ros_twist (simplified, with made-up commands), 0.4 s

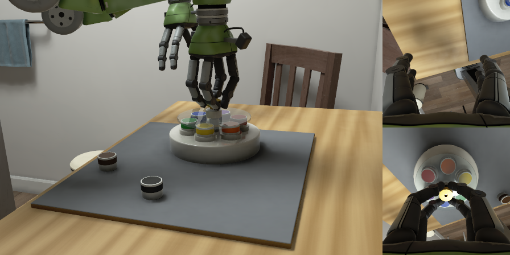R 541 78 107, 0 0 -100, -47 -88 0, 4, tips 19 -10 147, 18 11 146, -18 11 147, -18 -11 147. L 396 319 142, 11 -12 -99, -28 -96 9, 126, tips 18 74 147, 18 -74 147, -18 -74 147, -18 74 147. Base. Camera 771 -701 311, -32 90 -30, 94 33 -3

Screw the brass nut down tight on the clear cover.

right_twist: {linear: {x: -0.001, y: 0.000, z: 0.000}, angular: {x: 0.00, y: 0.00, z: -0.54}}
right_gripper: {position: 0.000}
right_thumb: {thumb_x: 0.000, thumb_y: -0.004, thumb_z: -0.002}
right_index: {index_x: 0.000, index_y: -0.015, index_z: 0.001}
right_middle: {middle_x: 0.000, middle_y: 0.002, middle_z: -0.002}
right_ring: {ring_x: 0.000, ring_y: 0.013, ring_z: 0.001}
left_twist: {linear: {x: 0.000, y: 0.000, z: 0.000}, angular: {x: 0.00, y: 0.00, z: 0.00}}
left_gripper: {position: 0.126}
left_thumb: {thumb_x: 0.000, thumb_y: 0.000, thumb_z: 0.000}
left_index: {index_x: 0.000, index_y: 0.000, index_z: 0.000}
left_middle: {middle_x: 0.000, middle_y: 0.000, middle_z: 0.000}
left_ring: {ring_x: 0.000, ring_y: 0.000, ring_z: 0.000}
cmd_vel: {linear: {x: 0.000, y: 0.000}, angular: {z: 0.000}}
